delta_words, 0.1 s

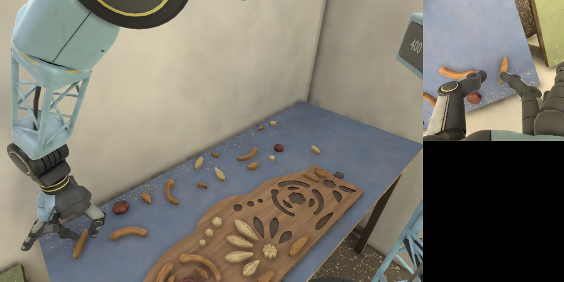R -376 582 429, -1 100 1, -99 -1 -13, 27, tips 0 -26 175, 30 125 157, 0 24 178, -30 124 157. Base. Camera 661, -2 56 83, 100 4 0

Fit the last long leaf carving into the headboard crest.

R left 31 down 18 away 3 cw 5t500500500i500500500m500500500r500500500 B500500500
